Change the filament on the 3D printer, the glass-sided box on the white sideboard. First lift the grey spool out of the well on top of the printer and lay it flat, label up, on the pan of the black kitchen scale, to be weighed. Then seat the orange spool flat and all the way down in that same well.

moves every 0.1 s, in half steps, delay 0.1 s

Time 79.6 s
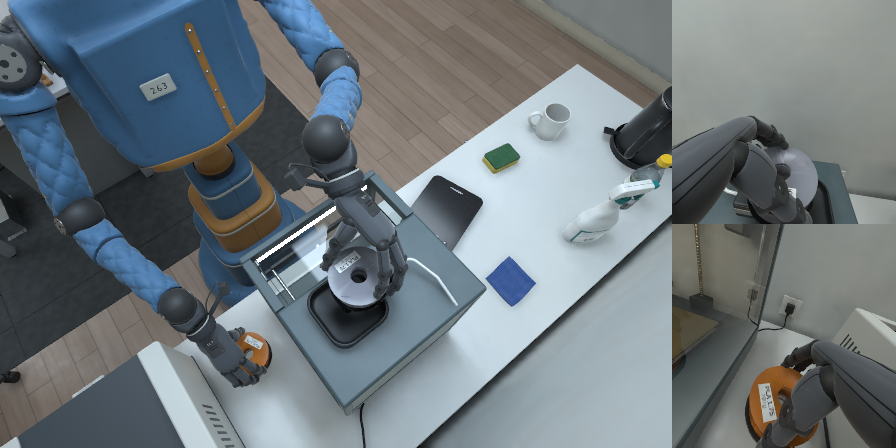C564 R439743287527596511546497411093t516488622i528596625m506600625r483595621e352691351 L504655306479578442410509544088t517508623i527411626m506398625r483401621e495655416

R500424482 L567484576500492500500e545512552
R502418481 L568490582500490500500e542514555
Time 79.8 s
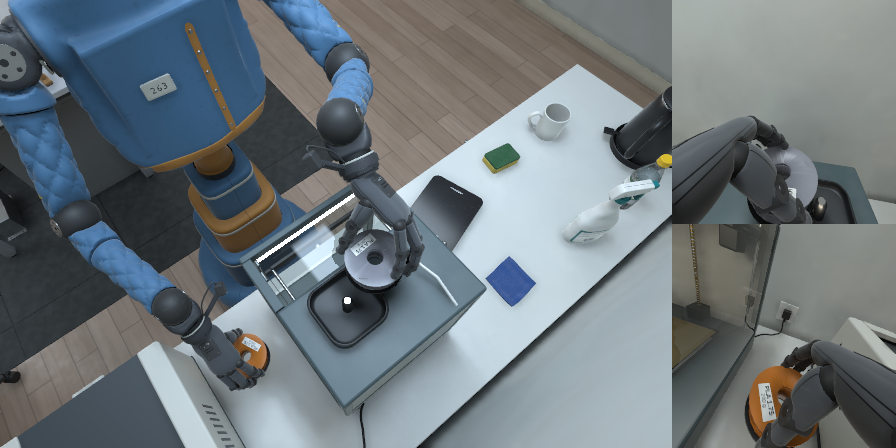C564 R439733284527596511546497411093t518488622i528596625m506600625r483594621e351689348 L514653316482578441409509540088t517508623i527411626m506398625r483401621e500656422

R504416481 L568496582500488500500e538514557
R504414481 L570502582500488500500
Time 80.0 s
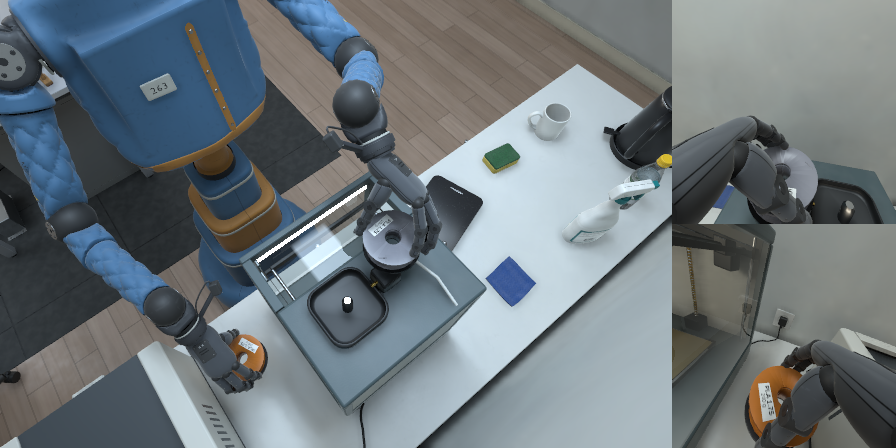C564 R440726282527596511546497411093t518488622i528597625m506600625r483594621e352687345 L519653322484578440407509536088t517508623i527411626m506398625r483401621e505658429

R507414482 L568510582500488500500t500477504i500508500r500504500
R511414485 L566520580500488502500
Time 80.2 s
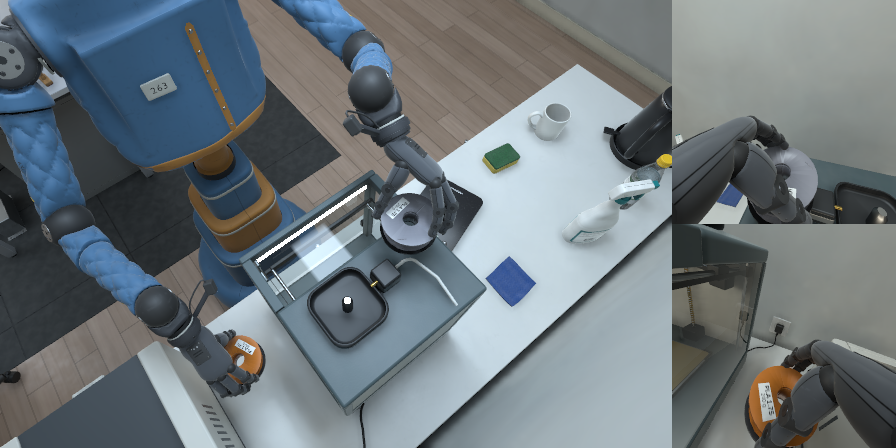C564 R441717280527596511546497411093t518488622i528597625m506600625r483594621e353684342 L527655331487578439406509532088t516508623i527411626m506398625r483401621e508661436

R514414489 L563526579500488502500
R514414491e522464469 L561536577500488500500i500507500r500505501
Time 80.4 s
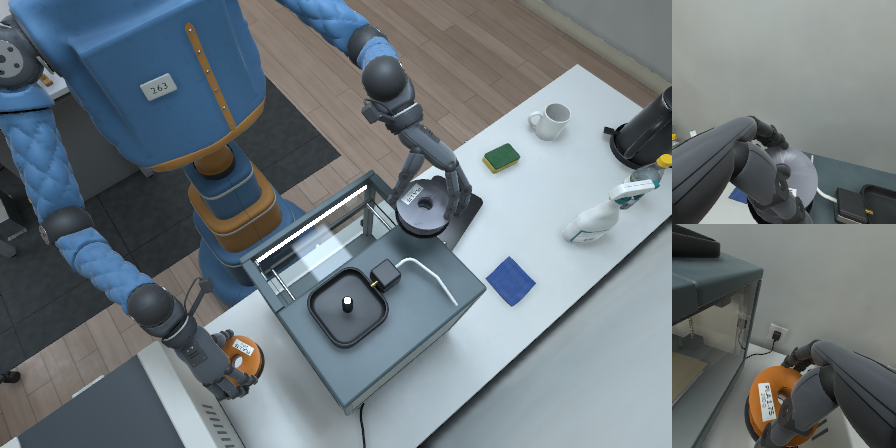C564 R442709279527596511546497411093t518488622i528597625m506600625r483594621e355681340 L534658339489578438404508528089t516509623i527411626m506398625r483401621e510663444

R517414492 L556544574500488500500
R519414494t500526505 L551554571500488500500e508520570
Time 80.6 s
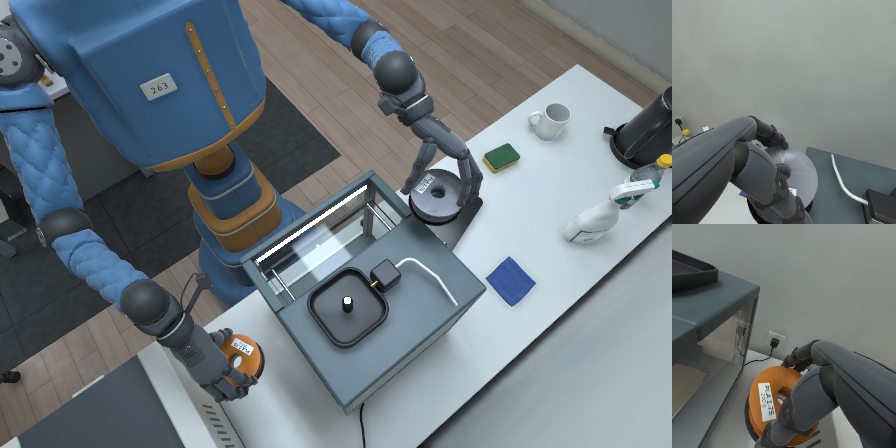C564 R444699278527596511546497411093t518488622i528597625m506600625r483594621e357677336 L541663347492578438403508523089t516509623i527410625m506398625r483401621e511666452

R524416497 L549562568500488500500
R527416501 L544570562500490500500
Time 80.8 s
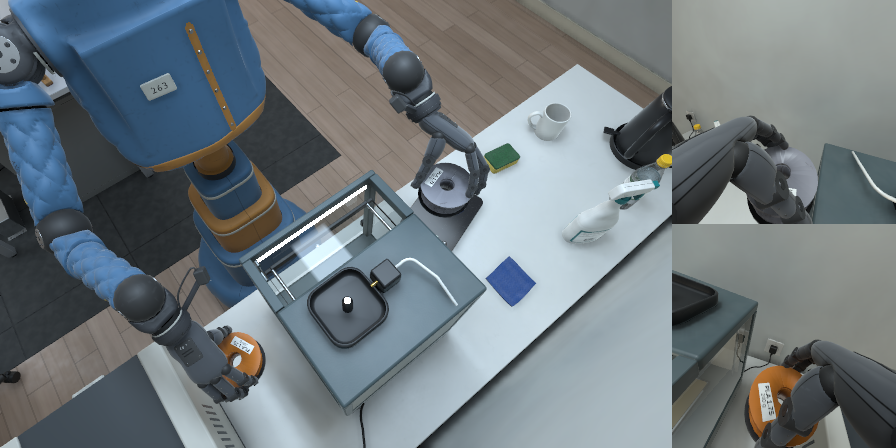C564 R447691277527596511546497411094t517488622i528596625m506600625r483594621e360673334 L547670355494578438402508519089t516509623i527410625m506398625r483401621e512669460

R531418502 L537574560500490500500
R534420505 L532580555500488500500
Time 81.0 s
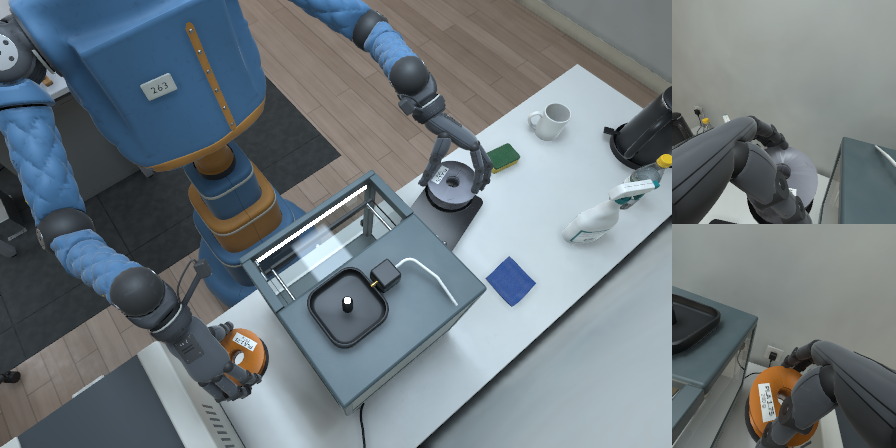C564 R451682277527596511546497411094t517488622i528596625m506600625r483594621e365669332 L551679361497578437402508515089t516509623i527410625m506398625r483401621e511672467

R537422509500498500500 L529584551500488500500
R541426512 L524586548500488500500t500476504i501507500r500504501e481522539
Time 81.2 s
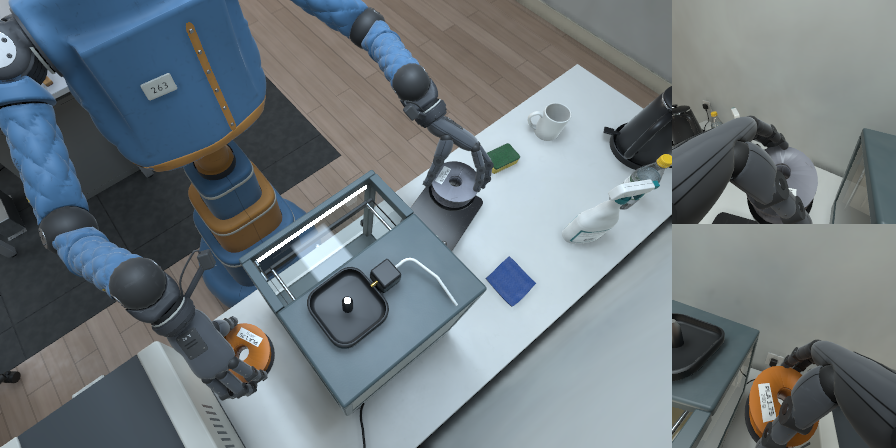C564 R455674278527596511547497412094t517488622i528596625m506600625r483594621e370664330 L555689366499578437401508511089t516509623i527410625m506398625r483401621e509675473

R546430517 L522588547500488500500i501507500r500504501e480522533
R552436522 L517590543500488500500i501507500r500504501e476526523
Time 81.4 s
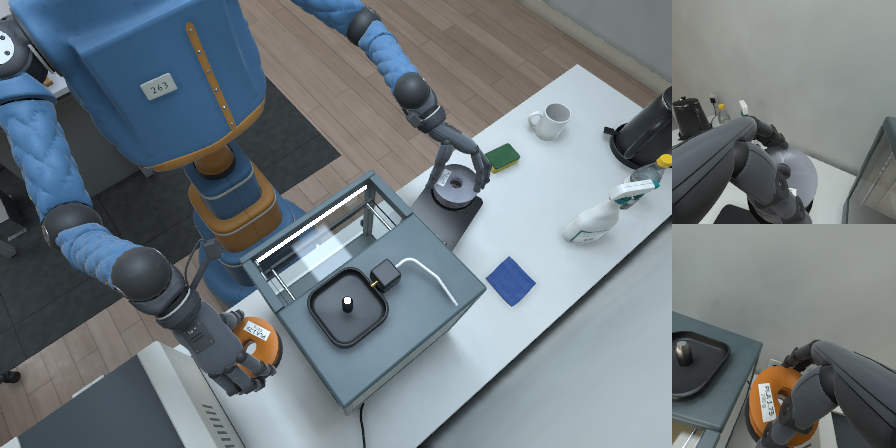C564 R460667279527596511547497412094t517488622i528596625m506600625r483594621e375659330 L558699371502578437401508507088t516509623i527410625m506397625r483401621e506677477

R556442525 L514592540500488500500i501508500r500504500e473528516
R561450528 L512592538500488500500i501508500r500504500
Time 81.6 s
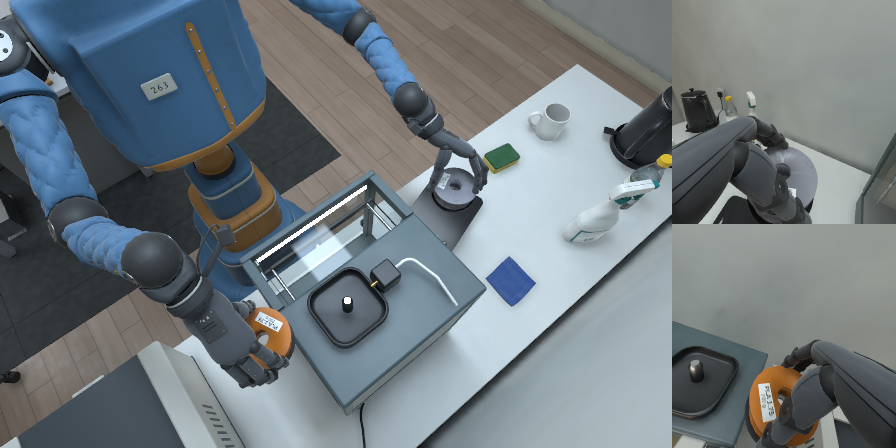C564 R467661282527596511547497412094t517488622i528596625m506600625r483594621e381654330 L560709375505578437400508502088t516509623i527410625m506398625r483401621e503680480

R564460532498502498500 L512594540500488500500i501508500r500504500
R567472537 L510594541500488500500i501508500r500505501
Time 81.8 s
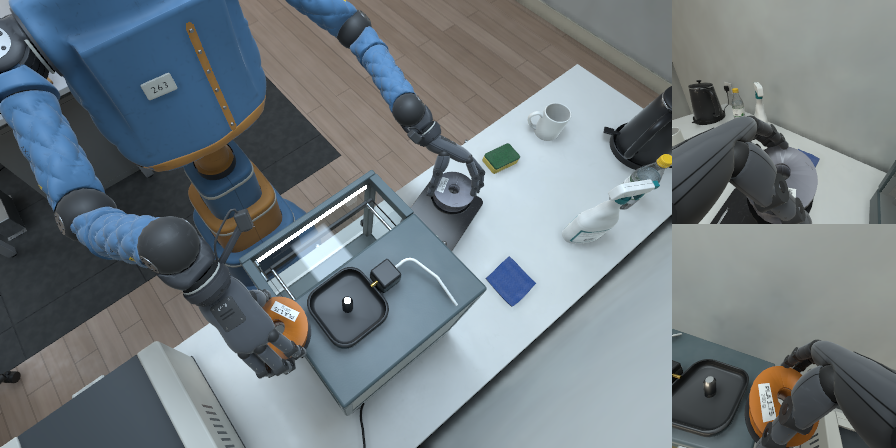C564 R476656286527596510546496411094t517488622i528596625m506600625r483594621e388650332 L562723381508578437400507497088t516509623i527410625m506398625r483401621e500684481

R567480539 L510592541500488500500i501508500m499516500r500505501
R565490540500500500500 L510590541500490500500i501508500m499516500r500505501e474522493
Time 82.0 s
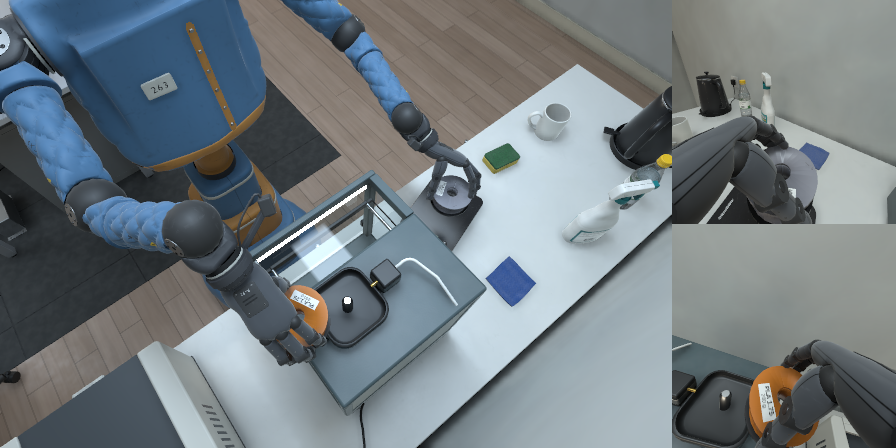C564 R484655290527596510546496411094t517488622i528596625m506600625r483594621e394646335 L564734385510578438401507493088t516509623i527410625m506398625r483401621e496687481

R559500537e542464524 L513584542502492498500i501508500m499516500r500505501e478518490
R550508533e530468516 L513574542502492498500i501508500r499505501e481516488
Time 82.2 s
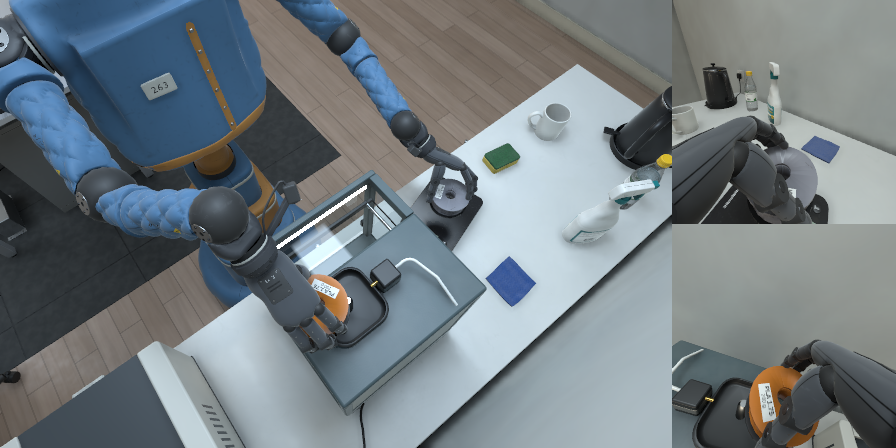C564 R490655293527596511546497412094t517488622i528596625m506600625r483594621e398642338 L566741389512578438401508491088t516509623i527410625m506398625r483401621e493689480

R538510527e523472514 L510562539500494500500i501508500m499515500r499504501
R529508521e519476512 L511544534500496500500t501477504i501508501m499515500r499504500
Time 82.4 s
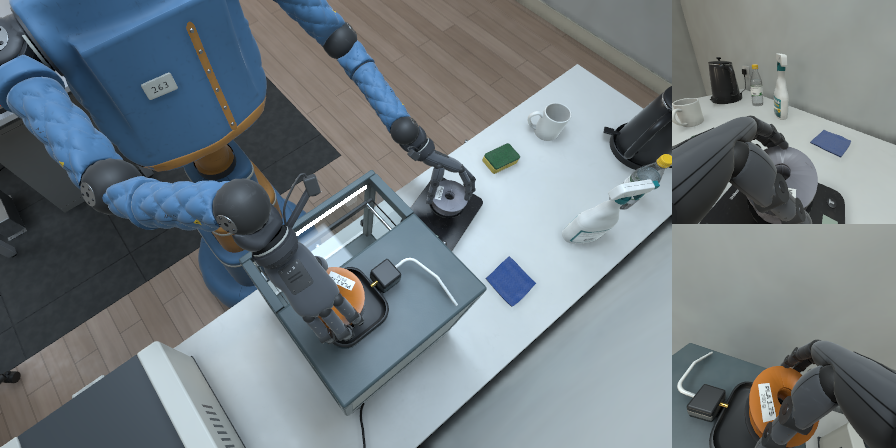C564 R495657296527596511546497411094t517488622i528596625m506600625r483594621e401640339 L567749393513578438401507488088t516509623i527410625m506398625r483401621e492690480

R520506516e514478507 L510528529i501508501m499516500r499504500
R508504511 L504512518500498500500i501508500m499516500r499504500
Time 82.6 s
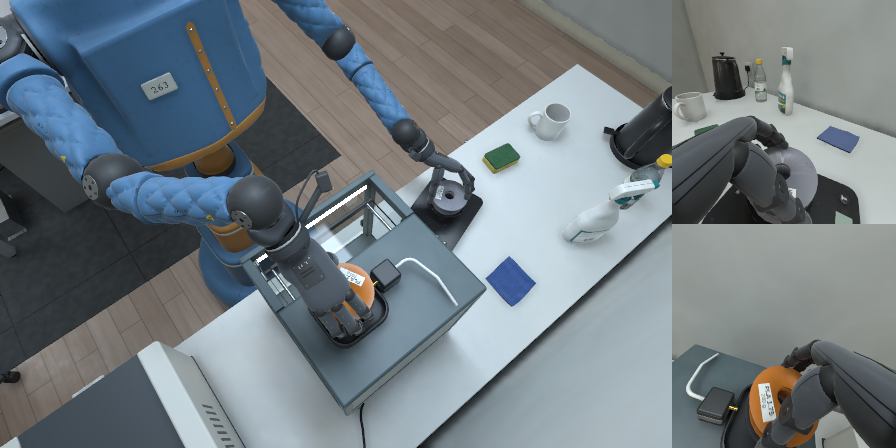C564 R498659298527596511546497411094t517488622i528596625m506600625r483594621e402638340 L569753396513578438401507488088t516509623i527411625m506398625r483401621e491691479

L499500506i501507500m499516500r499505501
Li501507500m499515500r499505501
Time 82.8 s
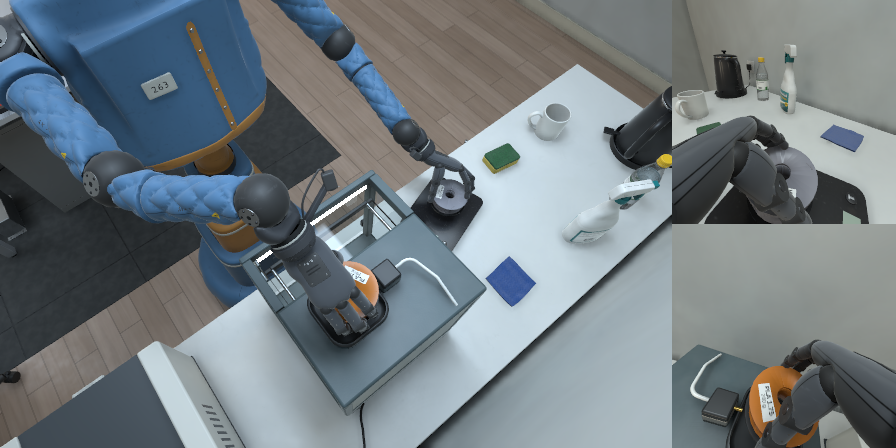C564 R499659298527596511546497411094t517488622i528596625m506600625r483594621e402637340 L569754397514578438401507487089t516509623i527411625m506398625r483401621e491691479

Li501507500m499515500r499505501
Li501507500m499515500r499505501
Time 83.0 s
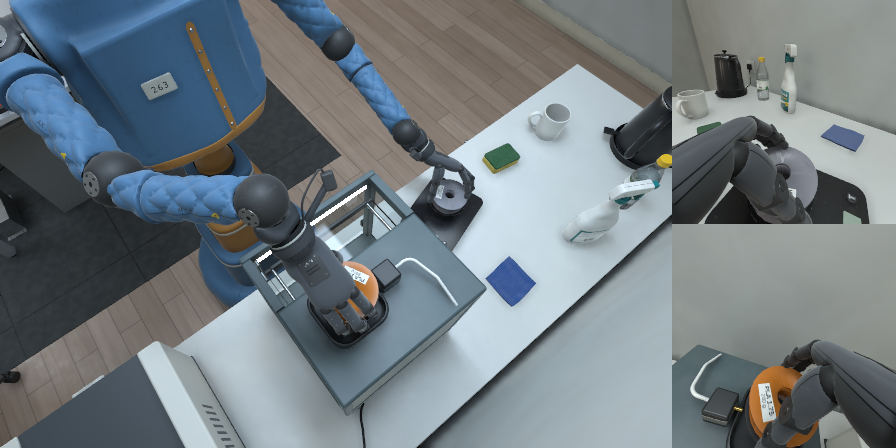C564 R498659298527596511546497411094t517488622i528596625m506600625r483594621e402638340 L569754397514578438401507487089t516509623i527411625m506398625r483401621e491691479

Li501507500m499515500r499505501
R494494501 L496492499t501477504i501507501m499515501r499504501
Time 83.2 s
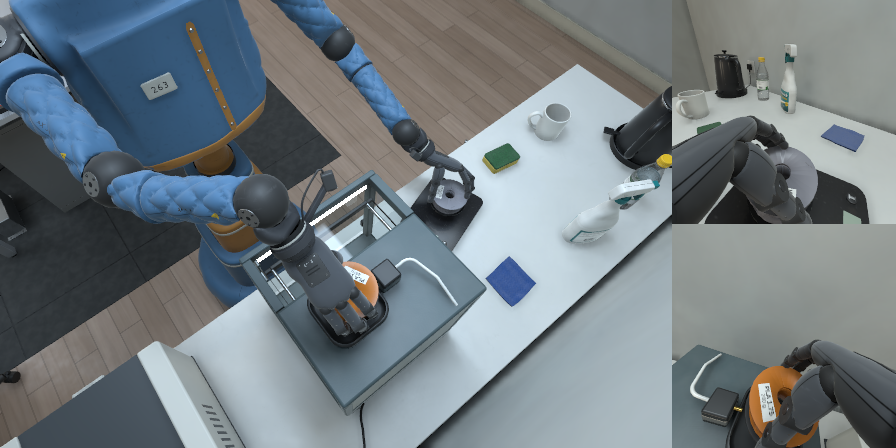C564 R498659298527596511546497411094t517488622i528596625m506600625r483594621e402638340 L569754397514578438401507487089t516509623i527410625m506398625r483401621e491691479

R492494502 Li501507501m499515501r499504500
L496494499i501507501m499516501r499504500
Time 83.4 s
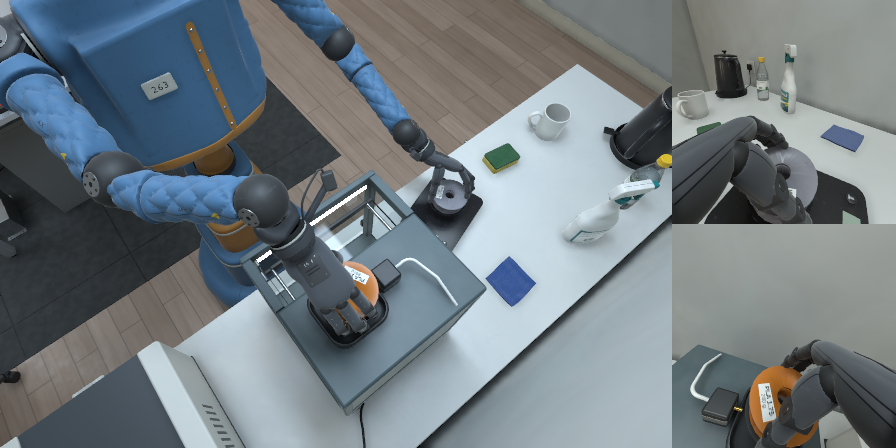C564 R498659298527596511546497411094t517488622i528596625m506600625r483594621e402638340 L569753396514578438401507487088t516509623i527411626m506398625r483401621e491691479

Rt502526505i499484501r499498500 Li501507500m499516500r499504500
Li501507500m499516500r499505501
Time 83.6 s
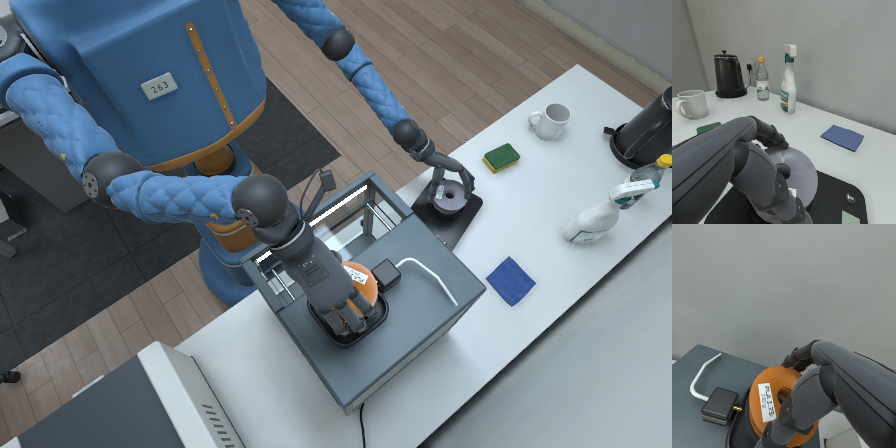C564 R498659298527596511546497411094t517488622i528596625m506600625r483594621e402638340 L569753396514578439401507487088t516509623i527411626m506398625r483401621e491691479

Li501507500m499516500r499505501
L496502501i501507500m499516500r499505501
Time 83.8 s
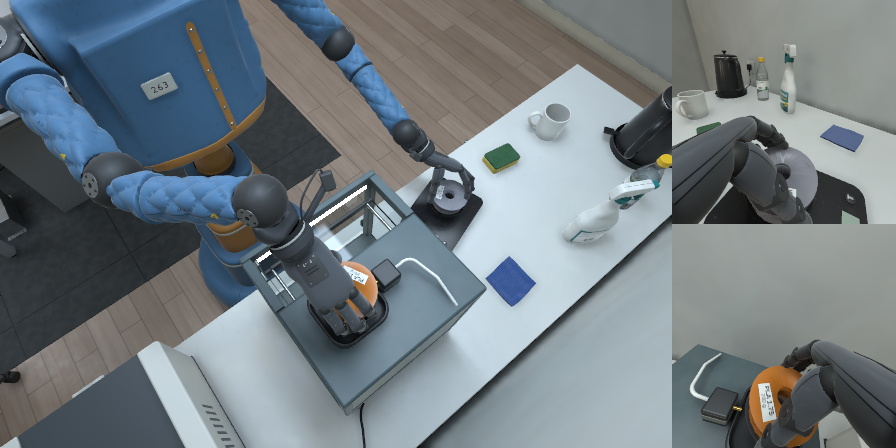C564 R498659298527596511546497411093t517488622i528596625m506600625r483594621e402638340 L569753396514578439401507487088t516509623i527411625m506398625r483401621e491691479

L496514501i501507500m499516500r499505501
L498522500i501507500m499516500r499505501
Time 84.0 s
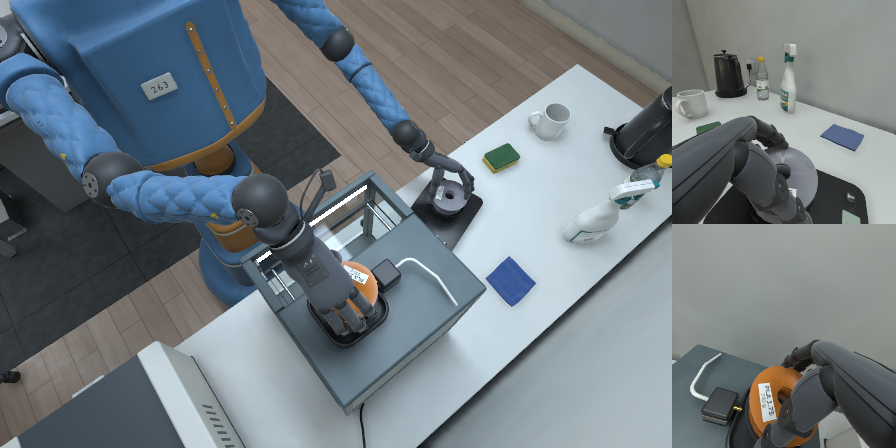C564 R498659298527596511546497411093t517488622i528596625m506600625r483594621e402638340 L569755396514578439401507487088t516509623i527411625m506398625r483402621e490691478

L498524500i501507500m499516500r499505501
R494496501 L498520500i501507500m499516500r499504500
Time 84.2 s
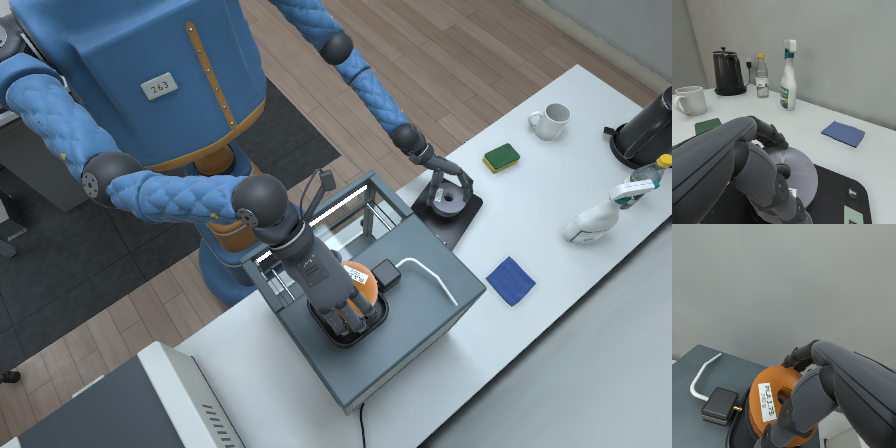C564 R498659298527596511546497411093t517488622i528596625m506600625r483594621e402638340 L569759396514578438401507487088t516509623i527411625m506398625r483402621e489692475

L496516501i501507500m499516500r499504500
Ri500484501r499498500 L496508501t501478504i501507500m499516500r499504500
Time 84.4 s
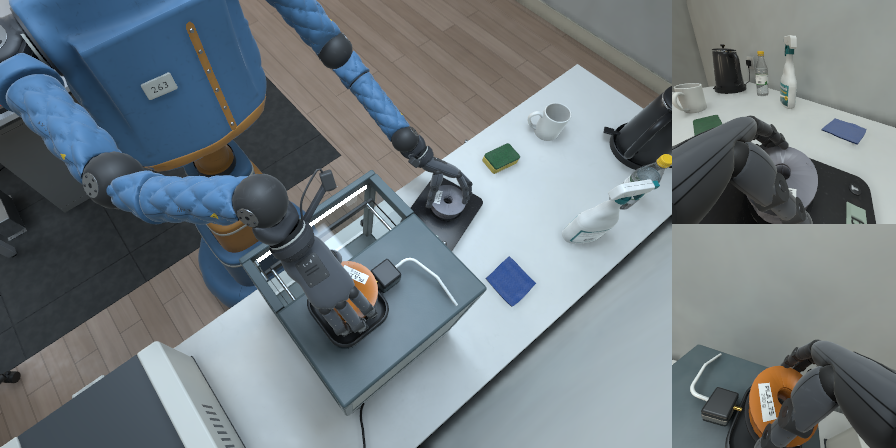C564 R498659298527596511546497411093t517488622i528596625m506600625r483594621e402638340 L569761396514578438401507487088t516509623i527410625m506398625r483402621e489692473

Ri500484501r499498500 L496500501i501507501m499516500r499505501
Ri500484501r499498500 Li501507501m499516500r499505501
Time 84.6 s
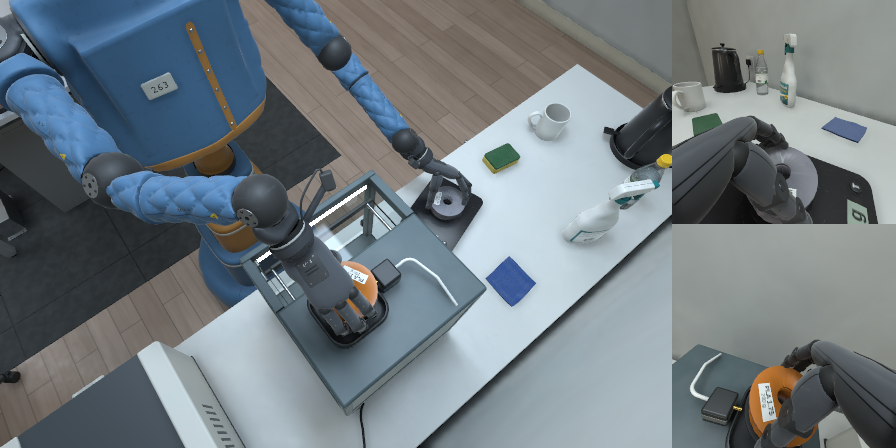C564 R498659298527596511546497411093t517488622i528596625m506600625r483594621e402638340 L569762396514577438401507487089t517509623i527410625m506398625r483402621e488693472

Ri500484501r499498500 Li501507501m499515500r499505501
Rt501525504i500484501r499498500 Lt500478504i502507500m499515500r499505501
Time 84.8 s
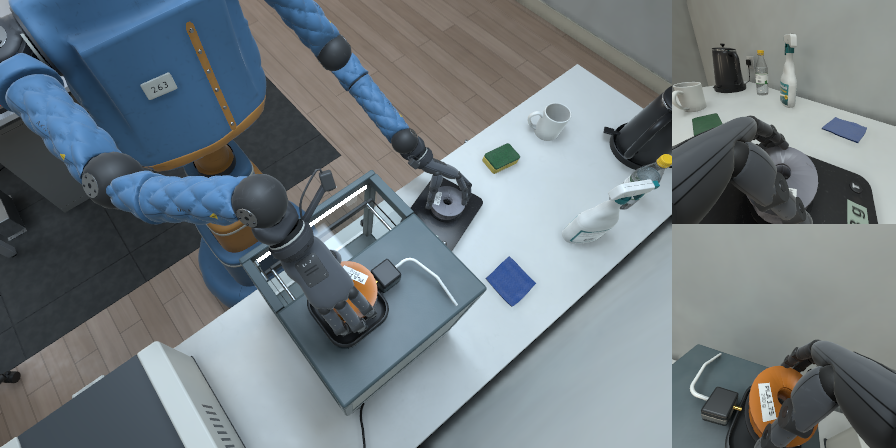C564 R498659298527596511546497411093t517488622i528596625m506600625r483594621e402638340 L569762396514577438401507487088t517509623i527411626m506398625r483402621e488693472

Ri500484501r499498500 Lt500489503i501503500m499508501r499502500
Ri500484501m500490500r499498500 L496498501t500499500i500500499m500501500r500500499
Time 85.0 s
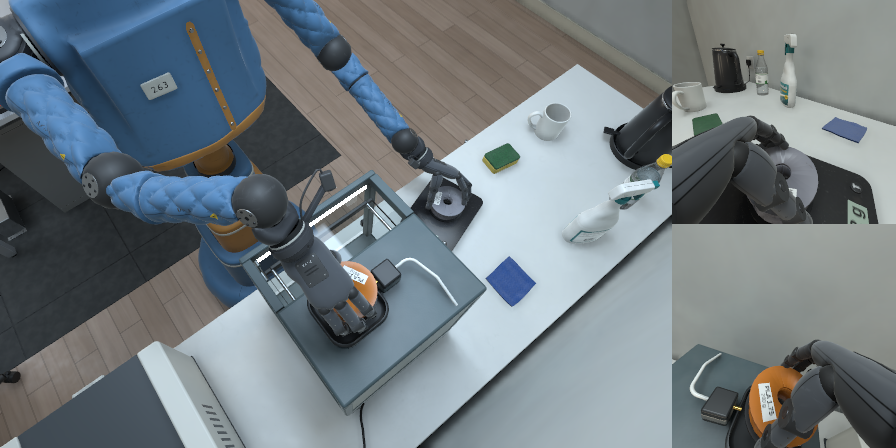C564 R498659298527596511546497411093t517488622i528596625m506600625r483594621e402638340 L569762396514578438401507487089t517510623i527411626m506398625r483402621e488693472

Ri500484501r499498500 Lt500501500i500499500m500499500r500499500
Ri500484501r499498500 Lt500501500i500498501m500498500r500498500
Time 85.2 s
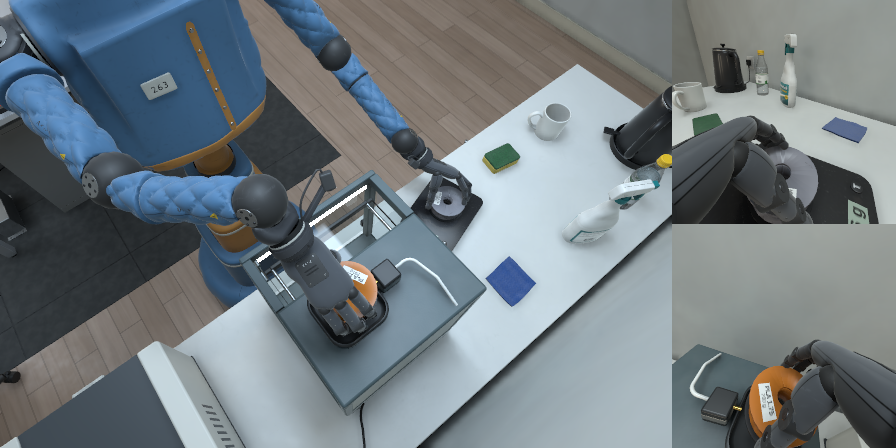C564 R498659298527596511546497411093t517488622i528596625m506599625r483594621e402638340 L569762396514578438401507487091t517511623i527410625m506397625r483401621e488693472

Ri500484501r499497500 Lt500502499i500497500m500498500
Ri500484501r499497500 L498498500498500500500t500502499i500496500m500498500r500498500
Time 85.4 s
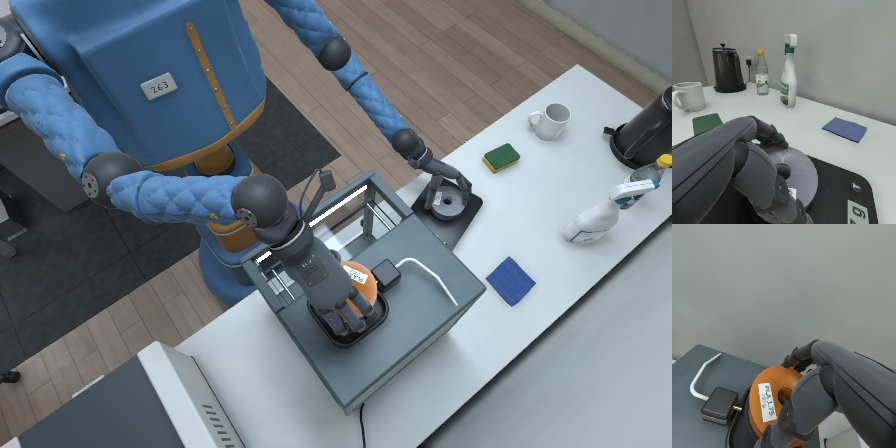C564 R498659298527596511546497411093t517488622i528596625m506599625r483594621e402638340 L569762396514578438401507487093t517511622i528409626m506395625r483399621e488693472

Ri500484501r499497500 L498498502t500508496i502484497m500491496r499490498
Rt500525504i500484501r499497500 Lt500513494i503476493m500488494r499486495
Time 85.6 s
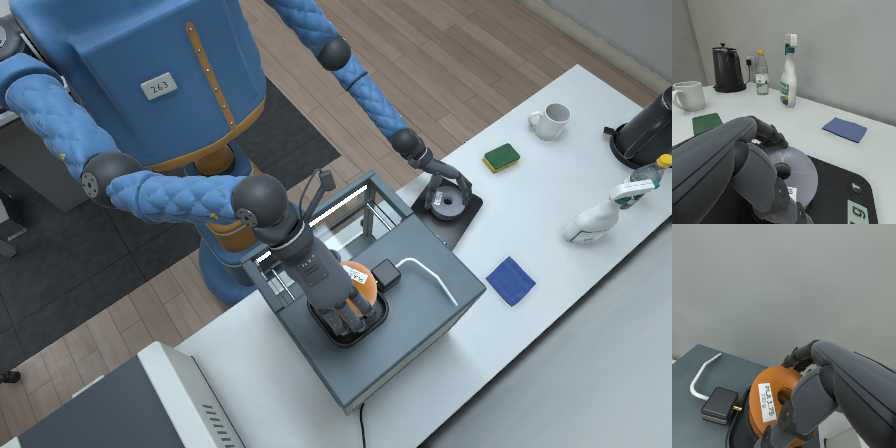C564 R498659298527596511546497411093t517488622i528596625m506599625r483594621e402638340 L569762396514577438401507487096t517514621i528405625m506392624r482397621e488693472

Ri500484501r499497500 L496496501t500510495i503475491m500488493r499487495
Ri500484501r499497500 Lt500505498i502486493m500495497
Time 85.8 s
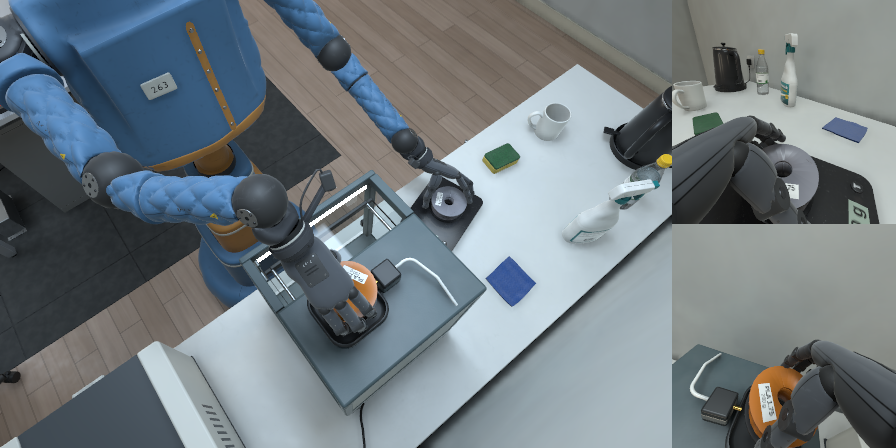C564 R498659298527596511546497411093t517488622i528596625m506599625r483594621e402638340 L569762396514577438401507487096t517522617i530387620m506384619r481387617e488693472

Ri500484501r499497500 Lt500500499i500496497
Ri500485501r499497500 Li500502500
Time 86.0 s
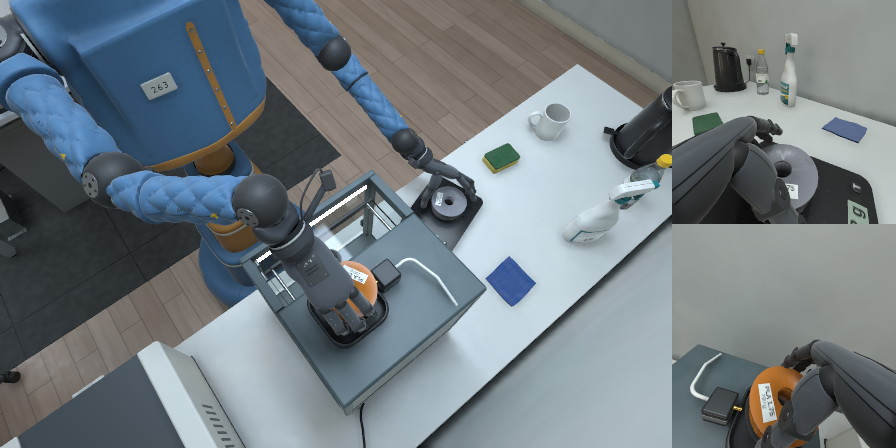C564 R498659298527596511546497411093t517488622i528596625m506599625r483594621e402638340 L569762396514577438401507487096t517523617i530382617m506382618r481384616e488693472

R494498501i500485501r499497500 L498488500
R496506501499502504500i500485501r499497501 L498478500
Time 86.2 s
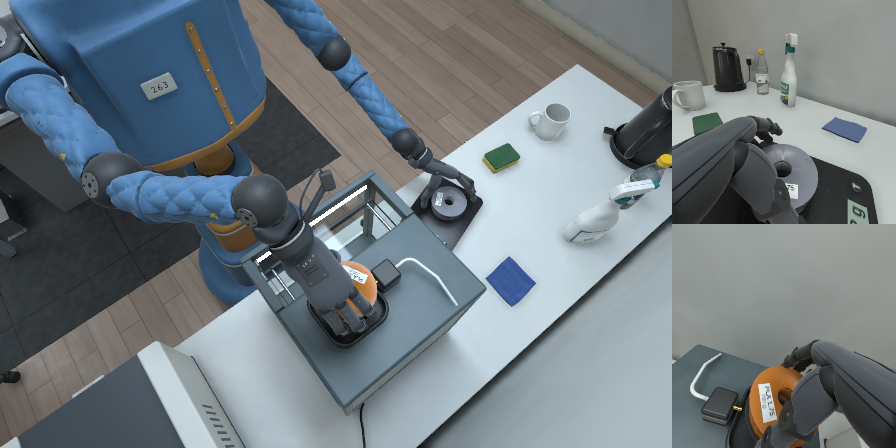C564 R498659298527596511546497411093t517488622i528596625m506599625r483594621e402638340 L569761396514577438401507487096t517521617i530384617m506383619r481384616e488693473

R496514501499502506500i500484501r499497501e507486505 L498464500t500501500
R496518503499500504500i500484501r499497500e502490500 L496450501
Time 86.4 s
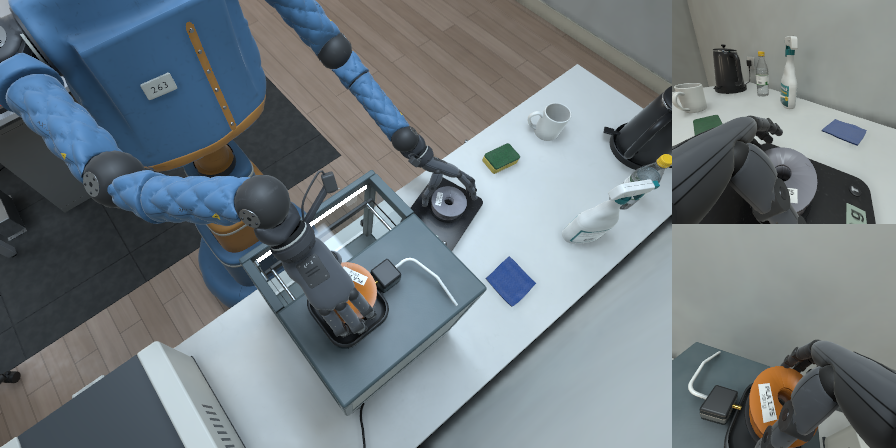C564 R498661298525596510546498411093t516488622i528596625m506599625r483594621e402637340 L569758396514577438401507487096t517521617i530384618m506383619r481384616e489692475

R494522499i500484501r499498500e499498496 L489440506
R494524501i500484501r498498500e497502496 L476432511
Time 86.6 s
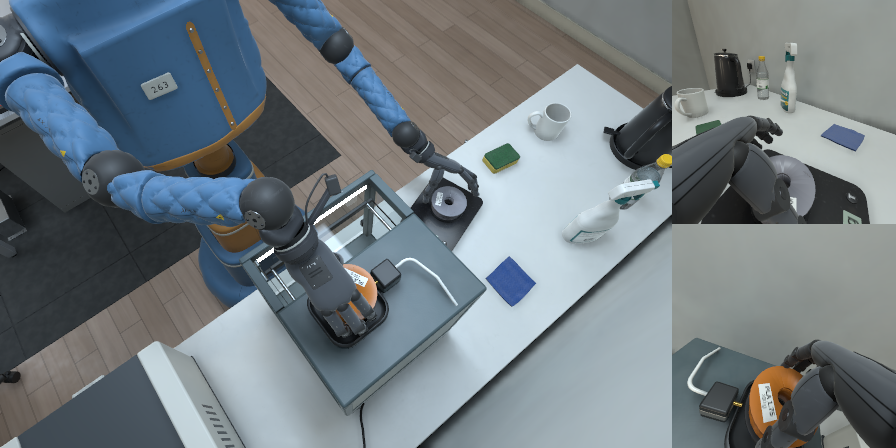C564 R498664298524597510546498411093t516488622i528596625m506599625r483594621e402637339 L569752397514577438401507487096t517522617i530384618m506383619r481384616e490691480

R494526499500500500500i500484501r499497500e497500496 L460436523
R494526501t502524504i500484501r499497500e497500496 L444446534498500500500
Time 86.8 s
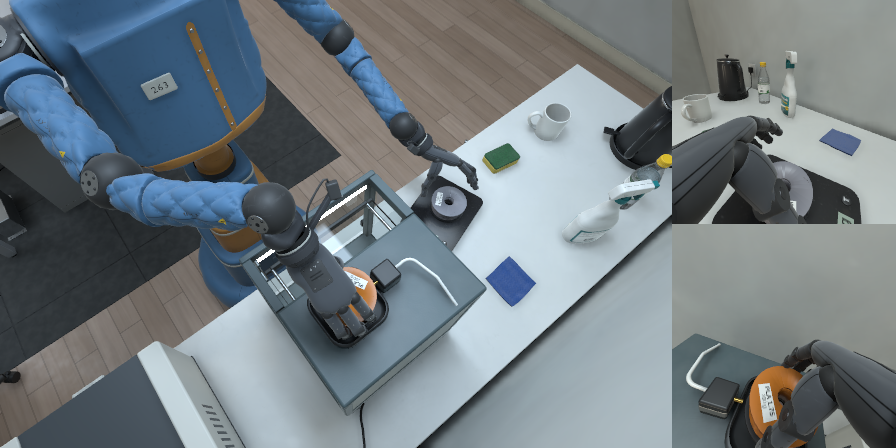C564 R498667298524597510546498411093t516488622i528596625m506599625r483594621e401638339 L565745399514577438401507487096t517522617i530384618m506383619r481384616e490690488

R494526501i500484501r498497500e498502498 L438460537496500501500
R494522501i500484501r498497500 L442470535496502499500
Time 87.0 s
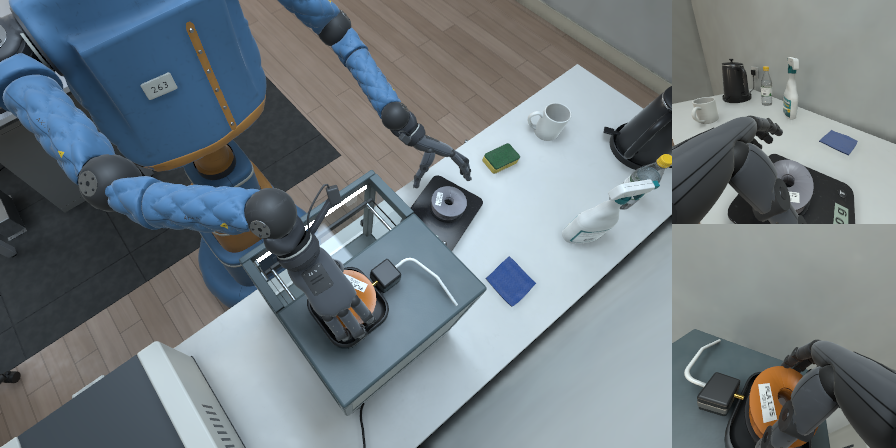C564 R498671298524597510546498411093t517488622i528596625m506599625r483593621e400638338 L556740404514576437401507487096t517522617i530384618m506383619r481384616e487689496

R494518501i500485501r498497500 L453476528
R494516501i500485501r498497500 L462482522
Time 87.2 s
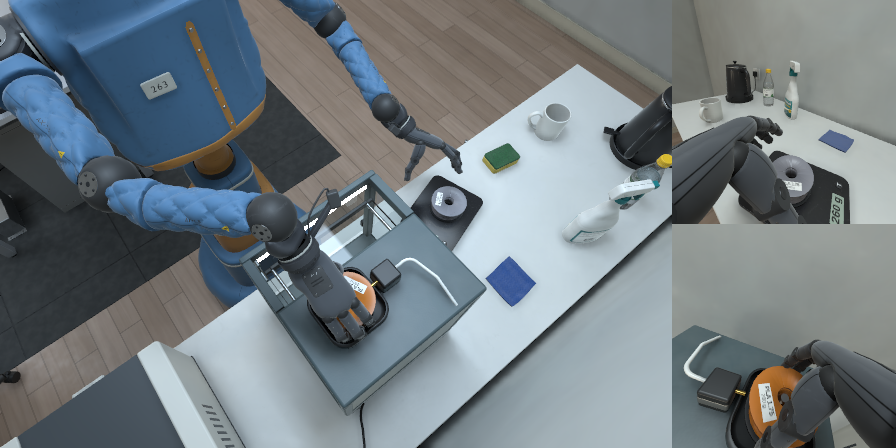C564 R498673298524597510546498411093t517488622i528596625m506599625r483593621e400640338 L553738406514576436401507487096t517522617i530384618m506383619r481384616e484689501

R496508501i500484501r498497500 L474486514498500500500
Ri500484501r498497500
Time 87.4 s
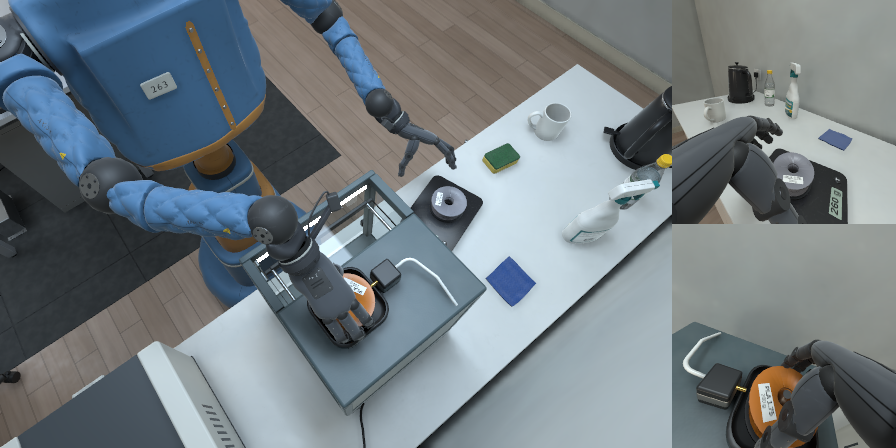C564 R498675298524597510546498411093t517488622i528596625m506599625r483593621e400640338 L550737408514576436401507487096t517522617i530384618m506383619r481384616e482689504

R496496501i500484501r498497501
Ri500485501r498497501
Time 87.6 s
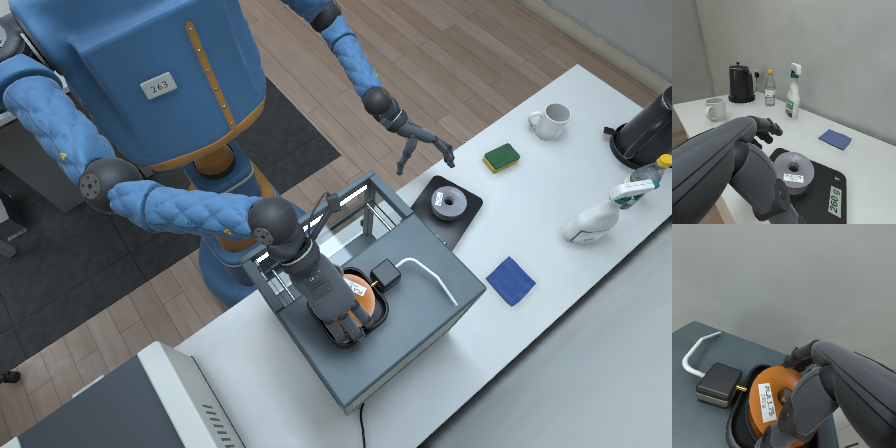C564 R498675298524597510546498411093t517488622i528595625m506599625r483593621e400640338 L550737408514575436401507487096t517522617i530384618m506383619r481384616e482689504

Ri500485501r498497500 L496498501
Rt500524504i500485501r498498500
Ri500485501r498498500
Ri500485501r498498500 L496498501
Ri500485501r498498500 Le506498501
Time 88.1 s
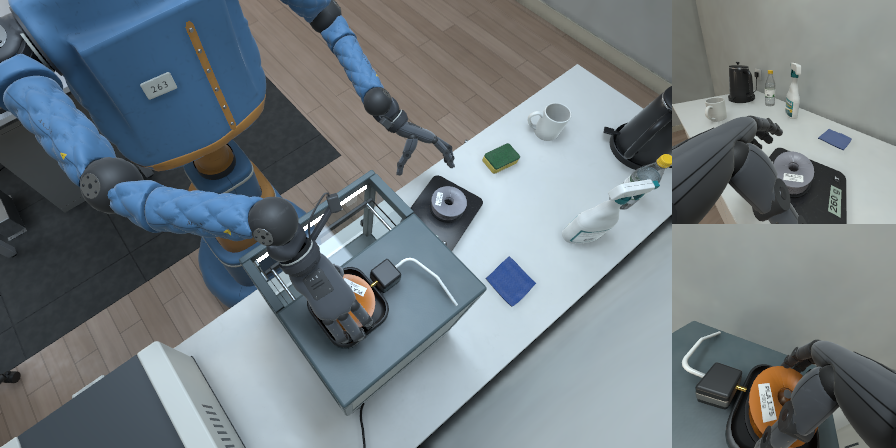C564 R498675298524597510546498411093t517488622i528596625m506599625r483593621e400640338 L550737408514575436401507487096t517522617i530384618m506383619r481384616e482689504

Rt501524505i500485502r498498500 L496498503
Ri500485502r498497500
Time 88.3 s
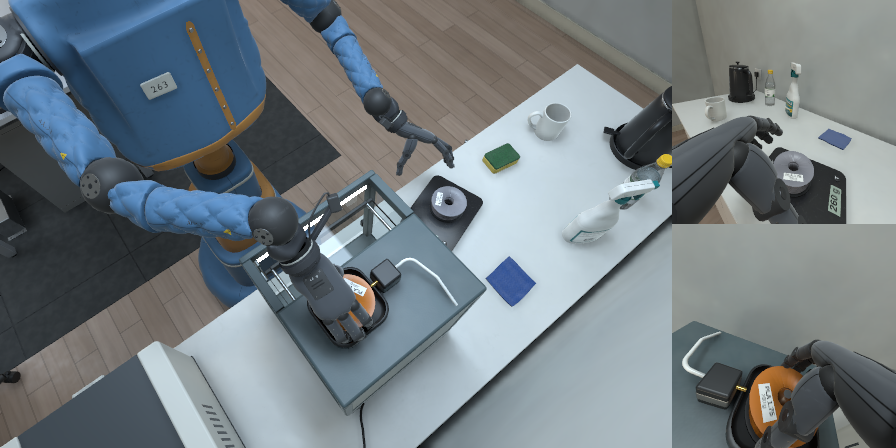C564 R498675298524597510546498411093t517488622i528596625m506599625r483594621e400640338 L550737408514575436401507487096t517522617i530384618m506383619r481384616e483689504

Ri500485502r498497500
R494498501t500518504i500488501m500493500r499498500
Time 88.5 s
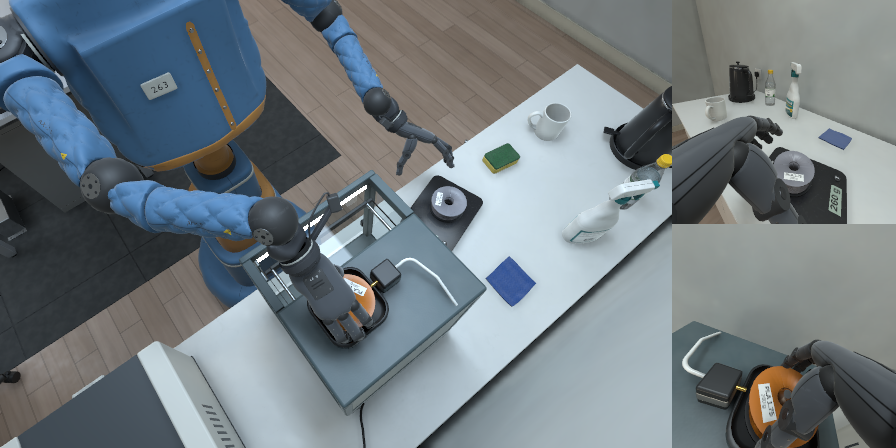C564 R498674298524597510546498411094t517487622i528596625m506599625r483593621e400640338 L550737408514575436401507487096t517522617i530384618m506383619r481384616e483689504

Rt500506502i500496500m500498500r499500500
Rt500499500i500501500m500501500r500501500
Rr500502500
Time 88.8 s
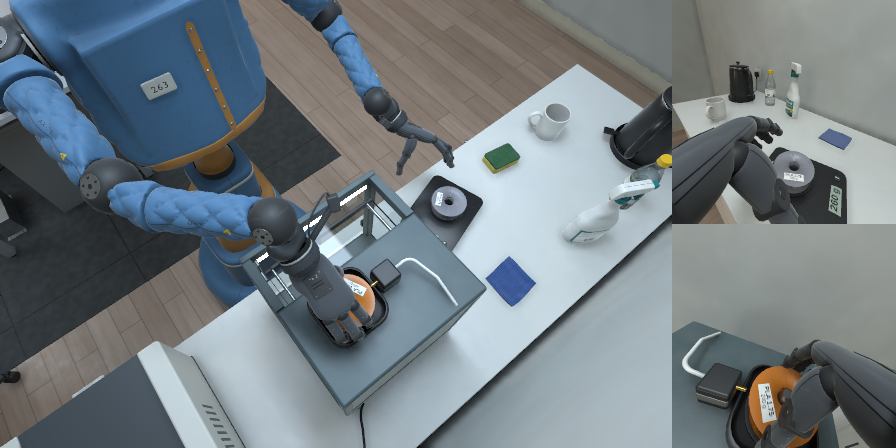C564 R498675298524597510546498411096t517486621i528597625m506600624r483594621e400641338 L550737408514575436401507487096t517522617i530384618m506383619r481384616e483689504

Rt500498499i500502500m500502500r500502500
Rt500498498i500502500m500502500r500503500
